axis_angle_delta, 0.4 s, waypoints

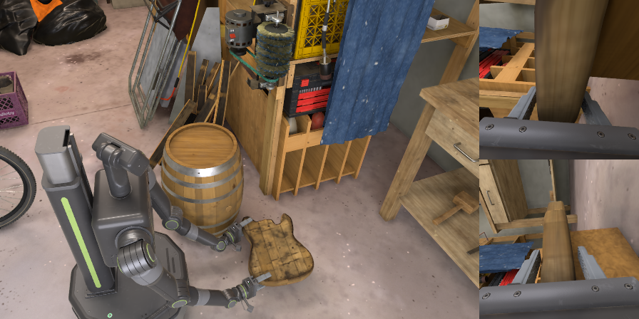R 621 -109 179, 96 28 0, 0 0 -100, 58. L 613 221 178, 89 45 0, 0 1 -100, 66. Camera 223 -1012 1815, 19 72 -67, 98 -22 4

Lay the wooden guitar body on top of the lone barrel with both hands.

right position: 0.0 0.0 0.0; rotation: -0.38 -0.86 0.33 0.1; gripper: 3.2
left position: 0.0 0.0 0.1; rotation: -0.78 -0.62 0.03 0.5; gripper: 3.2
